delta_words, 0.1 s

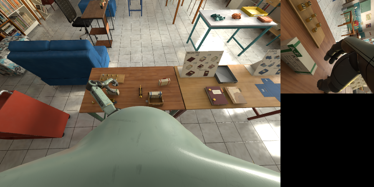R -254 805 514, 53 84 -6, 11 0 99, 60, tips 19 16 148, 30 95 150, 8 96 150, -13 48 79. Base. Camera 931, 0 87 49, 100 0 0

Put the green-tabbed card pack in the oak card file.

R left 31 down 5 away 4 tipnear 1 tipright 3 open 1t500500500i500500500m500500500r500500500 B500500500
